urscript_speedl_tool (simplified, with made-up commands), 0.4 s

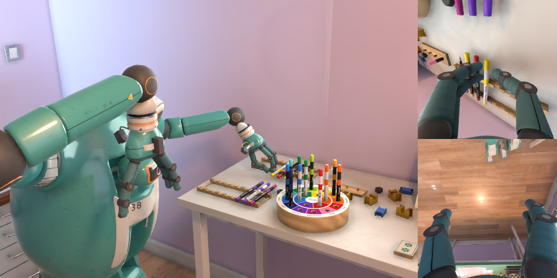R -143 430 893, 0 100 0, 60 1 80, 126, tips 0 -75 146, 12 74 147, -12 74 147. L 195 720 1695, 51 84 -17, -68 52 52, 16, tips 0 17 146, 12 -16 147, -12 -16 146. Base. Camera 764, -2 33 94, 100 5 0

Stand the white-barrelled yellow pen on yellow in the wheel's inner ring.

right: speedl(in_tool([0.000, 0.000, 0.000, 0.00, 0.00, 0.00]), a=5)
right: rq_move(0)
right: set_thumb([0.000, 0.000, 0.000])
right: set_index([0.000, 0.000, 0.000])
right: set_middle([0.000, 0.000, 0.000])
left: speedl(in_tool([-0.002, -0.002, 0.036, 0.00, -0.01, -0.02]), a=5)
left: rq_move(223)
left: set_thumb([0.000, 0.000, 0.000])
left: set_index([0.000, 0.000, 0.000])
left: set_middle([0.000, 0.000, 0.000])
set_base([0.000, 0.000, 0.000])
